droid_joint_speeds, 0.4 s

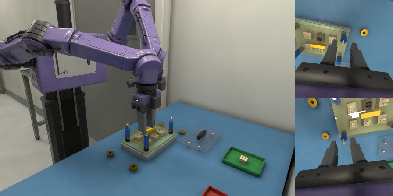R joints 110 -8 51 50 -20 -89 62, 592 31 130, 0 0 -100, -15 99 0, 33. L joints 150 3 14 108 0 -50 42, 477 172 130, 0 0 -100, -16 99 0, 33. Torso joints 690. Base. Camera 1048 -372 457, -70 62 -35, 66 75 1

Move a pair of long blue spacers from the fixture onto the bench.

[-0.14, -0.03, -0.10, 0.00, -0.10, 0.21, -0.08, 0.65, -0.22, -0.07, -0.04, 0.00, -0.09, 0.28, -0.07, 0.65, 0.000, 0.000, 0.000, 0.000]
